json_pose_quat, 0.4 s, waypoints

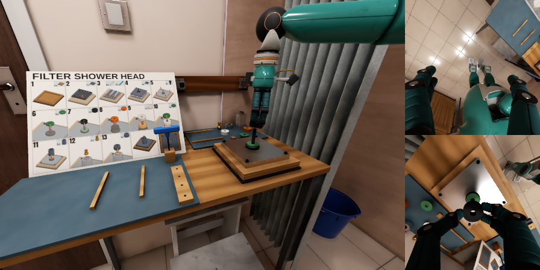R 299 -502 129, 2 1 -100, -38 92 1, 28, tips 0 -23 145, 12 23 147, -12 21 146. L 342 184 389, 0 -7 -100, 4 -100 7, 126, tips 0 75 145, 12 -74 147, -12 -74 147. Base. Head -52 22. Camera 165 -73 251, 58 -73 -37, -78 -62 0
{"right": {"position": [0.299, -0.502, 0.129], "rotation": [0.009, -0.196, 0.981, 0.006], "gripper": 0.028, "thumb": [0.000, -0.023, 0.145], "index": [0.012, 0.023, 0.147], "middle": [-0.012, 0.021, 0.146]}, "left": {"position": [0.342, 0.184, 0.389], "rotation": [0.036, 0.999, 0.022, -0.002], "gripper": 0.126, "thumb": [0.000, 0.075, 0.145], "index": [0.012, -0.074, 0.147], "middle": [-0.012, -0.074, 0.147]}, "base": [0.000, 0.000, 0.000], "head": [-0.900, 0.383]}

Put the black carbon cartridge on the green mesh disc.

{"right": {"position": [0.300, -0.502, 0.120], "rotation": [0.008, -0.196, 0.981, 0.008], "gripper": 0.014, "thumb": [0.000, -0.015, 0.143], "index": [0.012, 0.015, 0.145], "middle": [-0.012, 0.016, 0.145]}}
